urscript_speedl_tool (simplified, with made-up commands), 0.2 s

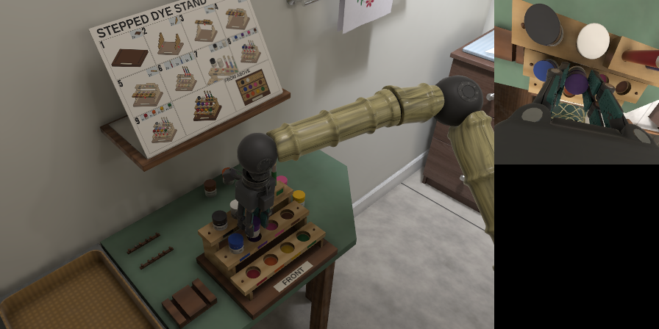R -21 823 785, -7 99 9, 76 0 65, 35. Base. Camera 976, -3 63 77, 100 4 0

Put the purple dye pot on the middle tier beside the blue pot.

speedl(in_tool([-0.006, 0.002, 0.027, 0.00, 0.04, -0.01]), a=5)
rq_move(184)
set_base([0.000, 0.000, 0.00])
